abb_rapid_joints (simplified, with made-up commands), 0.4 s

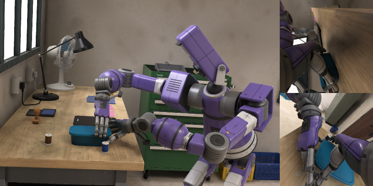R joints -25 100 65 106 107 -55 -24, 522 -317 45, 4 -3 -100, 71 71 1, 96, tips 15 -33 110, 21 126 110, 4 127 111, -12 127 107. L joints 102 -3 -73 82 74 -36 -85, 512 -311 23, 62 -62 -49, 70 71 0, 96, tips 17 31 114, 21 -106 124, 4 -110 125, -18 -145 98. Torso joints 239. Camera 1571 650 516, -79 -59 -19, -61 79 9
T_ROB_R: MoveAbsJ [-24.7,100.5,64.5,106.3,106.8,-54.5,-24.0], v10, fine, tool0;
T_ROB_R: g_MoveTo 96.0;
T_ROB_R: Set_thumb [15.2,-33.1,109.7];
T_ROB_R: Set_index [21.3,126.1,110.3];
T_ROB_R: Set_middle [4.2,126.7,111.5];
T_ROB_R: Set_ring [-12.3,127.2,107.4];
T_ROB_L: MoveAbsJ [102.3,-2.8,-73.3,81.6,74.3,-36.2,-84.8], v10, fine, tool0;
T_ROB_L: g_MoveTo 96.0;
T_ROB_L: Set_thumb [17.5,31.1,114.1];
T_ROB_L: Set_index [21.1,-105.7,124.2];
T_ROB_L: Set_middle [3.9,-110.0,125.3];
T_ROB_L: Set_ring [-17.9,-144.9,97.7];
Set_torso [239.5];

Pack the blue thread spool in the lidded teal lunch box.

T_ROB_R: MoveAbsJ [-24.9,100.4,64.4,106.4,106.7,-54.2,-24.1], v10, fine, tool0;
T_ROB_R: Set_thumb [15.0,-33.0,109.9];
T_ROB_R: Set_index [21.2,126.7,110.2];
T_ROB_R: Set_middle [4.3,126.6,110.8];
T_ROB_R: Set_ring [-12.3,127.4,107.3];
T_ROB_L: MoveAbsJ [103.1,-3.2,-74.1,80.5,75.6,-35.3,-85.4], v20, fine, tool0;
T_ROB_L: Set_thumb [17.2,31.0,114.4];
T_ROB_L: Set_middle [4.0,-110.2,125.3];
T_ROB_L: Set_ring [-18.0,-144.9,97.8];
